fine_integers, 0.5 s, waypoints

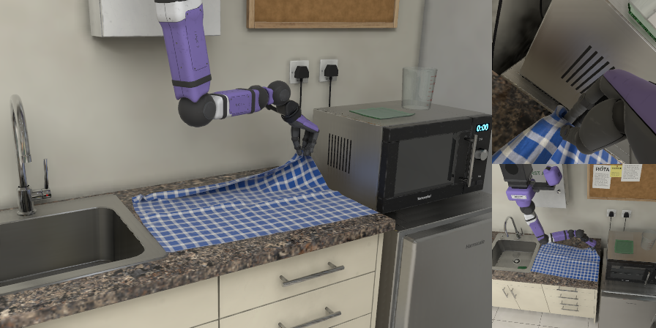R 488 131 1032, 2 3 -100, 100 0 2, 0, tips 16 37 123, 20 53 120, 4 51 125, -13 47 120, -28 50 106. Base. Camera -479 -1159 1451, 48 83 -28, 87 -50 1
48842,13111,103191,-22117,-22159,-511,0,1552,3747,12306,2043,5284,12046,375,5055,12474,-1261,4745,11959,-2822,5026,10626,0,0,0

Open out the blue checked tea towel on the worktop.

48557,2842,105105,-22661,-22038,-659,7,2180,8113,9446,1946,3030,10851,547,3448,11618,-1260,4817,11957,-2813,5014,10659,-17,-2,0
